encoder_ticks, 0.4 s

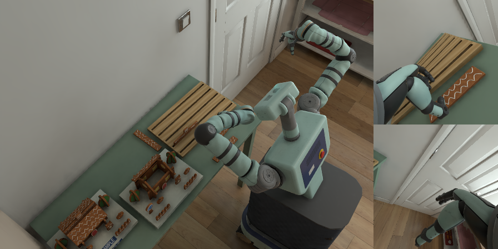R joints 111 122 -36 118 157 -142 112, 378 -413 294, 0 0 -100, 87 -50 0, 81, tips 13 -10 103, 18 89 104, 3 90 105. L joints 141 41 -98 128 98 -94 147, 463 -15 48, 6 0 -100, -100 3 -6, 25, tips 13 -13 91, 13 -66 91, 5 -36 62. Torso joints 80. Base. Camera -49 936 1647, 35 -43 -83, -81 -58 -4
3315,3439,1640,3395,3834,436,3319,81,13,-10,103,18,89,104,3,90,105,3647,2516,934,3500,3168,983,3722,25,13,-13,91,13,-66,91,5,-36,62,80,0,0,2048

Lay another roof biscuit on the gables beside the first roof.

3316,3440,1640,3395,3834,437,3318,81,13,-10,103,18,89,104,3,90,105,3632,2476,916,3497,3133,978,3770,25,13,-13,91,13,-66,91,5,-36,62,80,0,0,2048
